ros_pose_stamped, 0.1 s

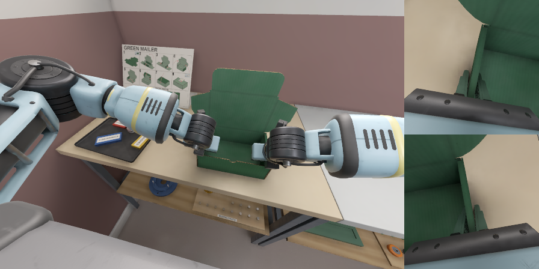R 532 -145 25, 48 -8 -87, 1 -100 10, 14. L 536 88 25, 48 7 -87, 0 -100 -9, 15. Base. Head 12 45. Camera 199 18 438, 69 15 -70, 21 -98 0
right_pose: {position: {x: 0.5323, y: -0.1447, z: 0.0252}, orientation: {x: 0.968, y: 0.018, z: 0.247, w: 0.046}}
right_gripper: {position: 0.0145}
left_pose: {position: {x: 0.5358, y: 0.0881, z: 0.0248}, orientation: {x: -0.968, y: 0.013, z: -0.247, w: 0.041}}
left_gripper: {position: 0.0151}
base: {forward: 0.0000, left: 0.0000, turn_left: 0.000}
head: {pan: 0.208, tilt: 0.785}

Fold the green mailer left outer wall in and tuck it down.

right_pose: {position: {x: 0.5343, y: -0.1468, z: 0.0151}, orientation: {x: 0.964, y: 0.019, z: 0.261, w: 0.056}}
right_gripper: {position: 0.0124}
left_pose: {position: {x: 0.5380, y: 0.0863, z: 0.0166}, orientation: {x: -0.965, y: 0.016, z: -0.259, w: 0.051}}
left_gripper: {position: 0.0128}
base: {forward: 0.0000, left: -0.0001, turn_left: 0.000}
